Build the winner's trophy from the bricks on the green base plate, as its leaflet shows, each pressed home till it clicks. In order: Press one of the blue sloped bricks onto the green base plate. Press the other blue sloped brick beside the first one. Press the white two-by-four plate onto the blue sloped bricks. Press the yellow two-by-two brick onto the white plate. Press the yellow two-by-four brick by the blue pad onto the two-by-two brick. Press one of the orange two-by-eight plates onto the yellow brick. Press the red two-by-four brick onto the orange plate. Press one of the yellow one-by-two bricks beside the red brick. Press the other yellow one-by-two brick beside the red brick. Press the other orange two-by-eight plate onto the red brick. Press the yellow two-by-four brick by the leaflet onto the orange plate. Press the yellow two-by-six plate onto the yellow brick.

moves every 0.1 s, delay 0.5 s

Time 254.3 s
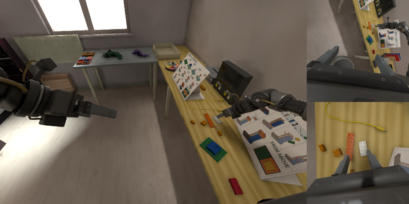C543 R619660386485590542594501533052e642571301 L465569308554574540584459463110e390480246

hold
hold
hold
R499505502
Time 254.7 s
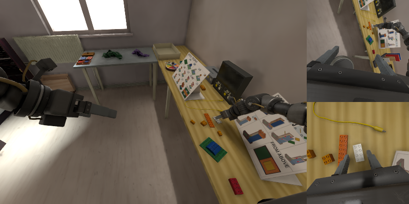C543 R621670390486589543595500531052e637576306 L465569308554574540584459463110e390480246

R498510504
R498514505
R499514505
R498512503
R499509502
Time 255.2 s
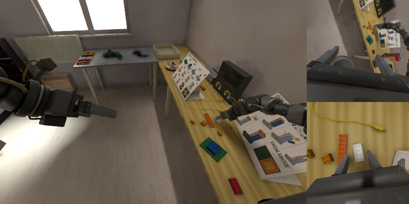C543 R622670390487589543595500531052e637577306 L465569308554574540584459463110e390480246

R500506501
hold
R500501500
R500500500500500500460
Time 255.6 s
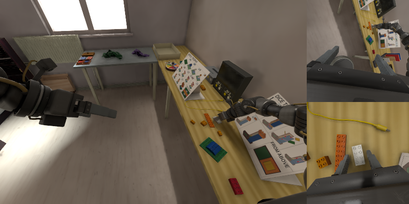C543 R621675392486589543595500531052e634580308 L465569308554574540584459463110e390480246

R500500500500500500460
R500500500500500500460
R500500500500500500460
R500500500500500500468
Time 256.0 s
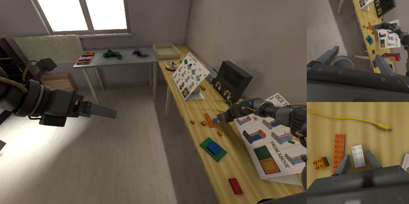C543 R621678392486589543595500531052e632582310 L465569308554574540584459463110e390480246

hold
hold
hold
R500490500
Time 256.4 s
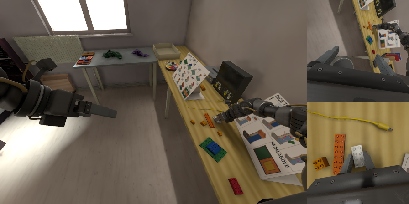C543 R621678393486589543595500531031e632582310 L465569308554574540584459463110e390480246

R500479499500501500500
R499468497500505499500
R496463494500510498500
R493466488500515498500
R489473482500517497500
R486482477500518496500
R485487475500518497500e502492499
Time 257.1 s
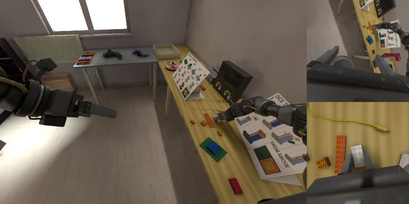C543 R621674392487589543595500530030e634580308 L465569308554574540584459463110e390480246

R484492473499518497500
R483494471499518497500
R482496469499518496500
R482497468498519496500
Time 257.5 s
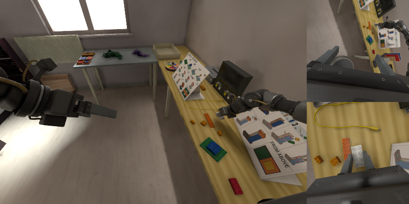C542 R618660388498589545599496511030e640573304 L465569308554574540583459463110e390480246

R482499468498519497500e479499523
R483500468498518497500e476494526
R484501467497518496500e472491530
R484503467497518496500e464482535
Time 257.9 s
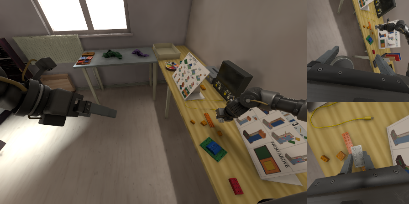C543 R611655376514589543598492485030e640570304 L465569308554574540584459463110e390480246

R485504466497519496500e458475537
R486504466497520497500e455474534
R487507467496520497500e457484529
R489510469496519497500e460493523
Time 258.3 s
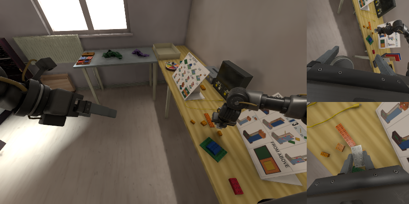C543 R604655363529589536591487460030e633569312 L465569308554574540584459463110e390480246

R491515474496516497500e464499519
R494520481497514498500e470506513
R496520489498509499500e481509508
R498517496
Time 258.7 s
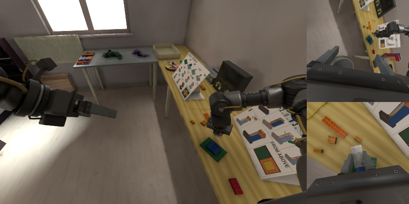C543 R598656349541588525576482438030e618561325 L465569308554574540584459463110e390480246

R500510499
hold
hold
hold
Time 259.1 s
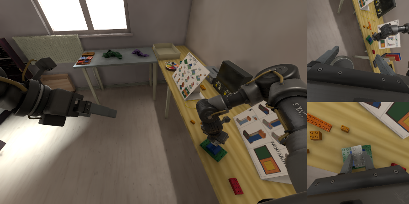C543 R594662339548587511559477423030e603560333 L465569308554574540584459463110e390480246

hold
R500500500
hold
hold
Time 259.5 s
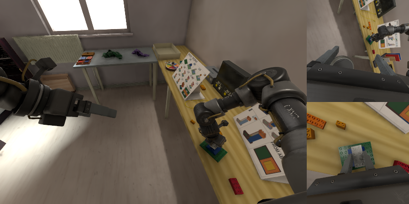C543 R593666338549587508557476421030e601563334 L465569308554574540584459463110e390480245

hold
R499503499
R499506499500500499500
R499507499
R500507499
R501506499
R502505498
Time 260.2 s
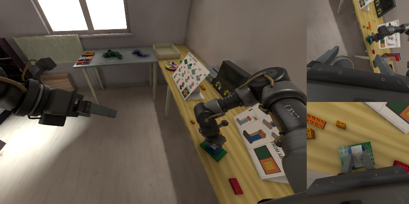C543 R593666338549587509557476421030e601563334 L465569308554574540584459463110e390480246

R502503499
R502502500
R500502499
R499502497
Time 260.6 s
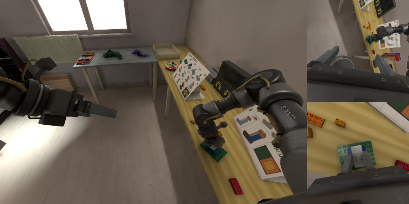C543 R593669337549587508556475421030e599565334 L465569308554574540584459463110e390480245

R500502497
R502502499500500501500
R502502499503500503500
R502502498507500505500
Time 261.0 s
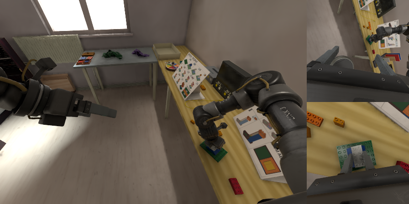C542 R594670337549587509557476421030e600566334 L465569308554574540583459463110e390480246

R501503498510500508500
R501503498512501509500
R501504499509501508500
R501505499505500505500
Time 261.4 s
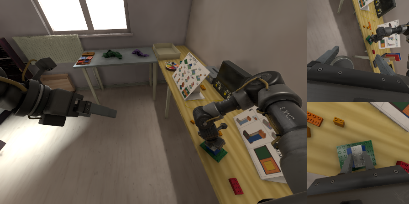C543 R594670337549587509557476421030e600566334 L465569308554574540583459463110e390480246

R501508499502500503500
R501511500500500502500
R502512500
R502514500498500502500
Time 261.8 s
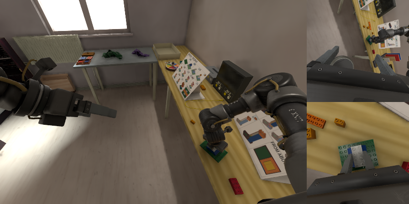C542 R594671336541589521558493419030e608566331 L465569308554574540583459463110e390480246

hold
hold
hold
R501508499499500501500
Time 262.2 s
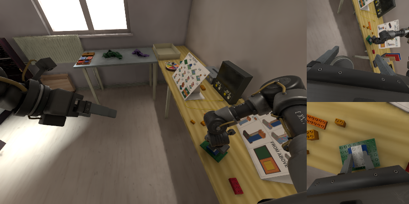C542 R594671337537589526558500419030e612567329 L465569308554574540583459463110e391480246

R501503500499500500515
R501502500
R501502500500500500500
R500500499
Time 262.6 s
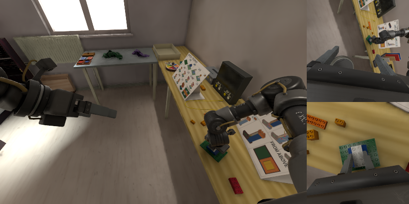C542 R595671337537589526558500419030e613568329 L465569308554574540583459463110e391480247

R499499499
hold
hold
hold
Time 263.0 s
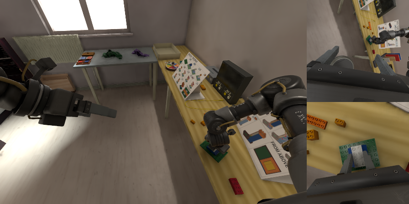C543 R594671336537589526558500419039e611567328 L465569308554574540584459463110e390480245

R500489500
R500478501
R499468509500501500500
R499466520500502500500
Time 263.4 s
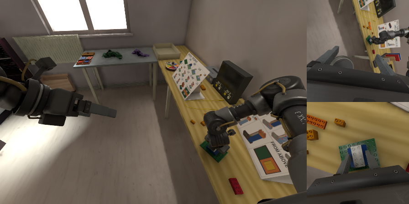C542 R594672336537589526558500419045e612568329 L465569308554574540584459463110e390480246

R498473536500502500500
R497483549499503500500
R497493555499503500500
R497498557500502501507
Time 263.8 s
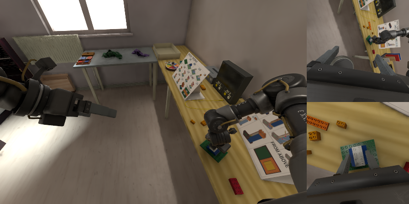C543 R594667336537589526558500419045e612564328 L465569308554574540584459463110e390480245

R496504555500502501500
R496510553500502501500e475508513
R497519542501502500500
R498526530501502500500
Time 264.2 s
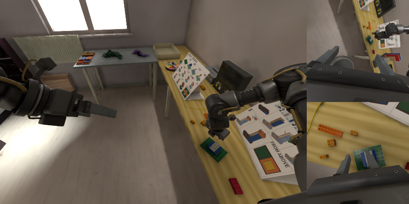C542 R593656350537590524556500417045e613556328 L465569308554574540584459463110e390480246

R499526515e490527503
R500520505
R502511499
R500504499
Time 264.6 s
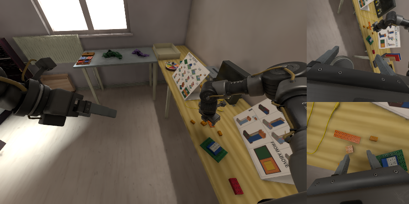C543 R592657373537590522552499415052e605557332 L465569308554574540584459463110e390480246

hold
hold
hold
hold
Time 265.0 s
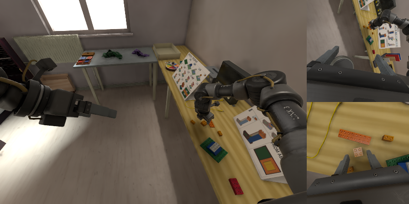C543 R592667381538590521551499414052e600566334 L465569308554574540584459463110e390480246

hold
R502504501500499500500
R503509503500498500500
R504514503
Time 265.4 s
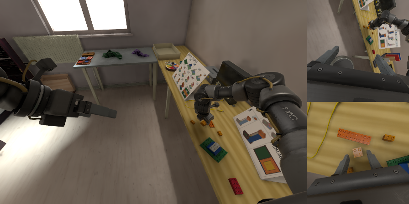C543 R591668381537590522551500414052e600567334 L465569308554574540584459463110e390480246

R504516503
R503513502
R502509501
R501505500
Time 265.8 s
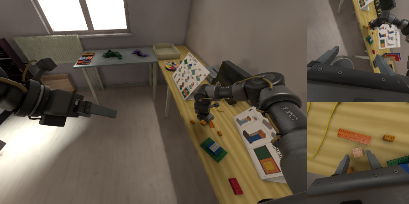C542 R592669382537590522551500414052e600567334 L465569308554574540584459463110e390480246

R500503500
hold
R500501500
R500500500500500500460
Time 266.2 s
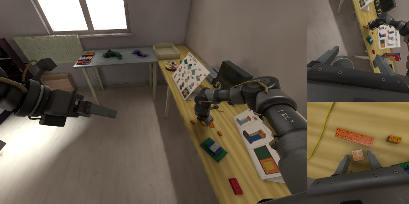C543 R593674383537590522552500415052e599571334 L465569308554574540584459463110e390480246

R500500500500500500460
R500500500500500500460
R500500500500500500468
hold
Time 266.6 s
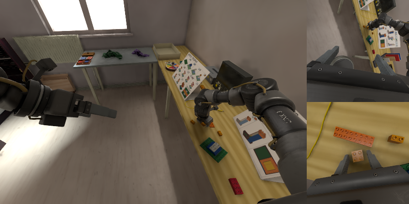C543 R594676383537590523552500415052e599573334 L465569308554574540584459463110e390480246

hold
R500490500
R500478499
R500465494499499499500
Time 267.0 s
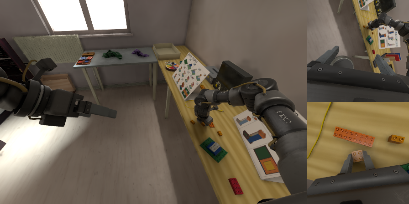C543 R594676383537590523552500415030e598573334 L465569308554574540584459463110e390480246

R500461485497499498500
R499464470495499497500
R500474455493498496500e512479496
R500484447493498496500e508480497 Le500500499
R500491443493498496500e501481499
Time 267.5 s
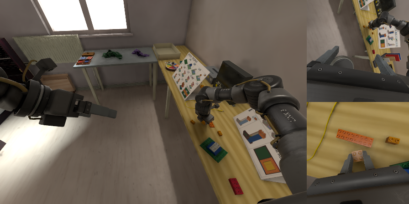C543 R593670382537590523553500415030e600570333 L465569308554574540584459463110e390480246

R499498441493498495500e492483503
R499502442493498495500e491492504
R500509450493499495500e490504505
R500515461494499496500e485509507
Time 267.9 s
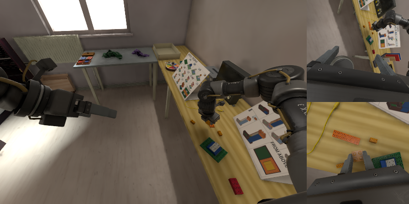C543 R593657369540590518555492417030e606560332 L465569308554574540583459463110e390480246

R500518477e483507507
R500516491498500499500
R500510498
hold
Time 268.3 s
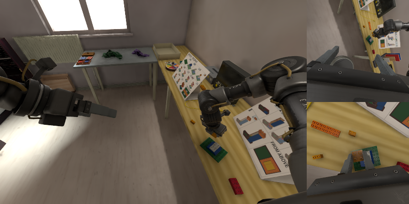C542 R593656345545588512557482420030e605553332 L465569308554574540583459463110e390480246

hold
hold
hold
hold
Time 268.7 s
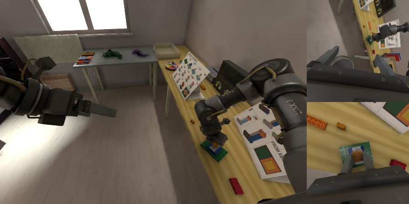C543 R593662337548587508556476421030e599556335 L465568308554574540584459463110e390479245

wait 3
R500502500
R500505500
R500506500
R501506500
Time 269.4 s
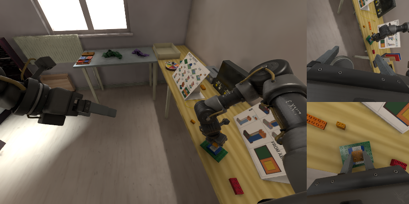C543 R593662337548587507556476421030e599557335 L465568308554574540584459463110e390479245

R502506499
R502506498
R502504499
R502501500
R500501499
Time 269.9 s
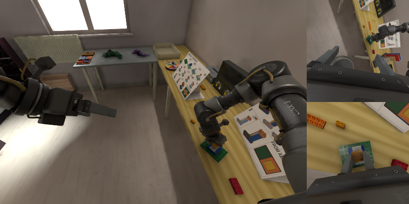C543 R593664337548587507556476421030e598558335 L465568308554574540584459463110e390479245

R498501497
R500501498
R503501499500500501500
R503501499503500503500
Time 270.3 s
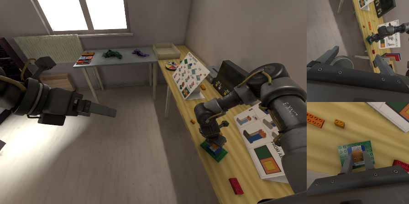C542 R593666337548587508556476421030e599560335 L465568308554574540584459463110e390479245

R501501499507500505500
R501502498511500508500
R501502498513500509500
R501502498510500508500e526506486
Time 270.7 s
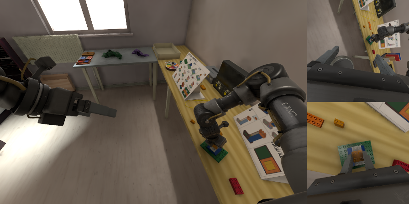C543 R593666336548587508556476421030e598560335 L465568308554574540584459463110e390479245

R500503499506500505500e520509489
R500505500
R500507500500500501500
R500507500499500501500
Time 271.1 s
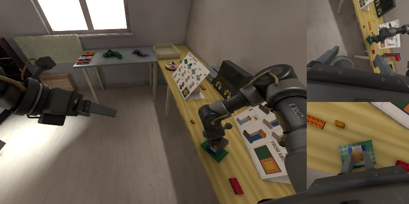C543 R594667336542589516558487419030e605560332 L465568308554574540583459463110e390479245

R501508500
R501509500
hold
hold
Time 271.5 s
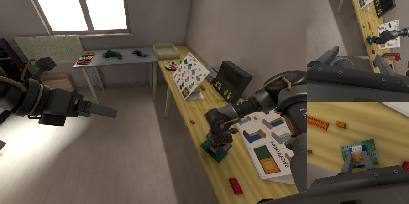C542 R594668336535590526558500419030e612563329 L465569308554574540583459463110e390480246

R501505500
R501502500500500501515
hold
R500501501
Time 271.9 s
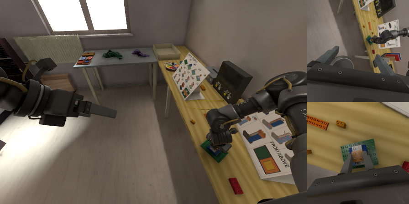C542 R595668336535590525558500419030e613563329 L465569308554574540583459463110e391480246

R500500500500500500500
hold
hold
hold
